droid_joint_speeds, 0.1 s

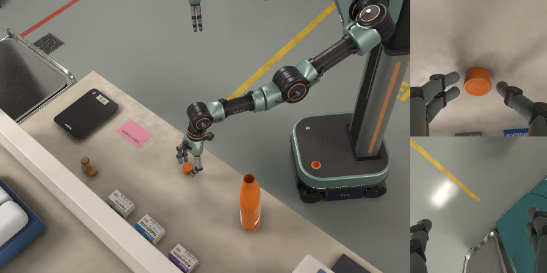R joints 57 0 59 0 -116 -90, 657 -237 102, 0 0 -100, 0 100 0, 126, tips 0 -75 146, 12 74 147, -12 74 147. L joints 60 20 33 5 -77 -76, 718 481 28, 28 16 -95, -50 87 0, 50, tips 0 33 145, 12 -34 146, -12 -34 146. Torso joints 689. Camera 562 1378 1378, 5 -60 -80, -99 4 -10

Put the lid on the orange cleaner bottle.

[0.00, 0.00, 0.00, 0.00, 0.00, 0.00, 0.00, 0.000, 0.000, 0.000, 0.000, 0.000, 0.000, 0.000, 0.000, 0.000, 0.05, 0.00, -0.12, -0.01, 0.07, -0.02, 0.59, 0.000, 0.000, 0.000, 0.000, 0.000, 0.000, 0.000, 0.000, 0.000, 0.000]
